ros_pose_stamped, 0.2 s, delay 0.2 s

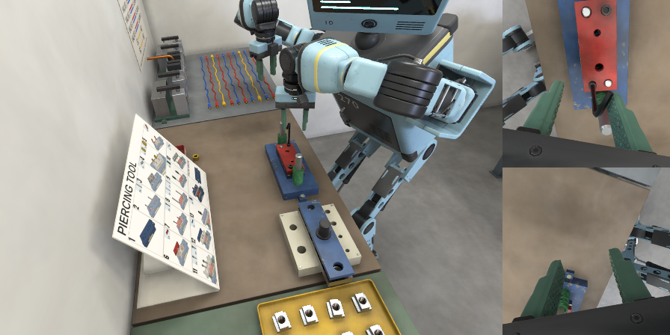R 316 -266 215, 0 1 -100, -99 -16 0, 50. L 390 -11 159, 0 0 -100, 77 -64 0, 49. Camera 885 596 681, -36 -66 -66, -85 53 -7
right_pose: {position: {x: 0.3160, y: -0.2656, z: 0.2154}, orientation: {x: -0.762, y: 0.647, z: 0.002, w: 0.003}}
right_gripper: {position: 0.0497}
left_pose: {position: {x: 0.3903, y: -0.0112, z: 0.1586}, orientation: {x: 0.905, y: 0.426, z: 0.002, w: 0.001}}
left_gripper: {position: 0.0490}

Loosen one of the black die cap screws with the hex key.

right_pose: {position: {x: 0.3160, y: -0.2655, z: 0.2157}, orientation: {x: -0.762, y: 0.647, z: 0.002, w: 0.003}}
left_pose: {position: {x: 0.3777, y: -0.0008, z: 0.1589}, orientation: {x: 0.872, y: 0.490, z: 0.002, w: -0.002}}
